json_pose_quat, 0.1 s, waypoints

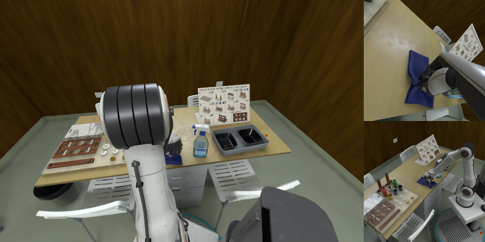R 246 -423 27, -17 -2 -99, 10 -99 0, 1, tips 20 54 177, 29 76 179, 6 75 179, -18 70 173, -39 73 155. Base. Head -68 39. Camera -28 76 754, 28 -72 -64, -93 -37 0
{"arm": {"position": [0.246, -0.423, 0.027], "rotation": [0.006, 0.995, 0.051, -0.086], "gripper": 0.001, "thumb": [0.020, 0.054, 0.177], "index": [0.029, 0.076, 0.179], "middle": [0.006, 0.075, 0.179], "ring": [-0.018, 0.070, 0.173], "little": [-0.039, 0.073, 0.155]}, "base": [0.000, 0.000, 0.000], "head": [-1.194, 0.689]}

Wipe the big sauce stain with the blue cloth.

{"arm": {"position": [0.254, -0.446, 0.027], "rotation": [0.003, 0.995, 0.051, -0.082], "gripper": 0.000, "thumb": [0.024, 0.083, 0.166], "index": [0.028, 0.059, 0.172], "middle": [0.006, 0.067, 0.175], "ring": [-0.018, 0.071, 0.173]}, "head": [-1.192, 0.689]}
